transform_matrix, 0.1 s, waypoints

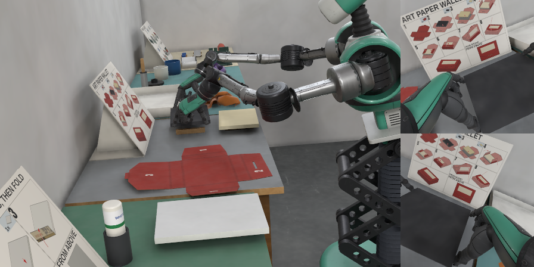R 741 -222 62, -5 34 -94, 97 25 3, 72, tips 13 -12 123, 14 106 123, 6 44 75, -10 40 66, -21 39 59. L 687 -8 58, 10 -32 -94, -97 -25 -1, 72, tips 13 12 123, 15 -106 124, 6 -44 75, -10 -40 66, -21 -39 60. Base. Camera 236 1759 618, 22 -92 -31, -98 -20 -8
right matrix: -0.241 0.969 -0.055 0.741 0.908 0.245 0.338 -0.222 0.341 0.032 -0.939 0.062; gripper: 0.072; thumb: 0.013 -0.012 0.123; index: 0.014 0.106 0.123; middle: 0.006 0.044 0.075; ring: -0.010 0.040 0.066; little: -0.021 0.039 0.059
left matrix: 0.235 -0.967 0.096 0.687 -0.914 -0.254 -0.317 -0.008 0.331 -0.013 -0.943 0.058; gripper: 0.072; thumb: 0.013 0.012 0.123; index: 0.015 -0.106 0.124; middle: 0.006 -0.044 0.075; ring: -0.010 -0.040 0.066; little: -0.021 -0.039 0.060
base: 0.000 0.000 0.000

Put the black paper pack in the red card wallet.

right matrix: -0.247 0.967 -0.059 0.717 0.905 0.252 0.343 -0.147 0.347 0.032 -0.938 0.063; thumb: 0.023 -0.012 0.123; index: 0.019 0.105 0.124; middle: 0.006 0.043 0.076; little: -0.022 0.038 0.060
left matrix: 0.229 -0.968 0.098 0.662 -0.912 -0.249 -0.325 0.057 0.339 -0.015 -0.941 0.059; thumb: 0.023 0.011 0.123; index: 0.019 -0.105 0.124; middle: 0.007 -0.043 0.076
